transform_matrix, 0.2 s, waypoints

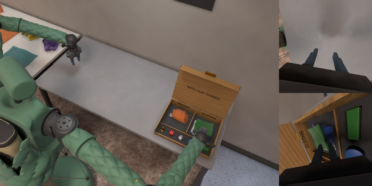R 553 -915 873, 65 -3 -76, -76 4 -65, 20. L 690 155 962, 0 0 -100, 98 -18 0, 50. Base. Camera -353 -814 2258, 58 23 -78, 42 -91 4
right matrix: -0.053 -0.757 0.652 0.553 -0.999 0.042 -0.032 -0.915 -0.003 -0.652 -0.758 0.873; gripper: 0.020
left matrix: 0.178 0.984 -0.004 0.690 0.984 -0.178 -0.001 0.155 -0.001 -0.004 -1.000 0.962; gripper: 0.050
base: 0.000 0.000 0.000

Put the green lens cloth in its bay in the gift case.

right matrix: -0.053 -0.759 0.649 0.540 -0.999 0.044 -0.030 -0.915 -0.006 -0.649 -0.761 0.898
left matrix: 0.177 0.984 -0.007 0.690 0.984 -0.177 -0.003 0.155 -0.004 -0.007 -1.000 0.962
